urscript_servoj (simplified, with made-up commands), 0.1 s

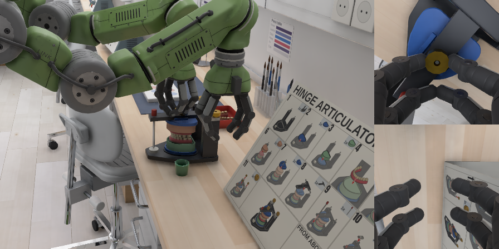R joints -6 -10 53 76 106 164 111, 474 -155 1014, 0 0 -100, 100 2 0, 32, tips 19 -24 146, 18 24 147, -18 23 146, -18 -23 147. L joints -23 -29 77 57 130 134 -82, 423 49 984, -1 0 -100, 56 -83 -1, 18, tips 19 17 146, 18 -17 147, -18 -5 142, -18 6 142. Torso joints 834. Base. Camera 150 -924 1396, 27 87 -41, 96 -28 4
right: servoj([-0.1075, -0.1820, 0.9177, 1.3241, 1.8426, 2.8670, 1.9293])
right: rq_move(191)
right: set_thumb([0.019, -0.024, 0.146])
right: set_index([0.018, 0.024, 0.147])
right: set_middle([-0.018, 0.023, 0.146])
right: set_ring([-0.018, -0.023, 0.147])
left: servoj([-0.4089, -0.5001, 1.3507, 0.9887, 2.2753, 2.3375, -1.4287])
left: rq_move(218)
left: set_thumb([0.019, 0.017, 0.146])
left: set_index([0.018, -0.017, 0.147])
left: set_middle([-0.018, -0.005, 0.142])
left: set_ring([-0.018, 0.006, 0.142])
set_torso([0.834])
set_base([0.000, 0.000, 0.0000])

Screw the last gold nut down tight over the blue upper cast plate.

right: servoj([-0.1075, -0.1805, 0.9168, 1.3232, 1.8428, 2.8667, 1.9296])
right: rq_move(190)
right: set_thumb([0.018, -0.024, 0.146])
right: set_index([0.018, 0.025, 0.147])
right: set_middle([-0.018, 0.024, 0.146])
right: set_ring([-0.018, -0.023, 0.146])
left: servoj([-0.4001, -0.5383, 1.4026, 0.9559, 2.2949, 2.3054, -1.7128])
left: rq_move(248)
left: set_thumb([0.019, 0.003, 0.140])
left: set_index([0.018, 0.005, 0.138])
left: set_middle([-0.018, 0.003, 0.138])
left: set_ring([-0.018, -0.002, 0.138])
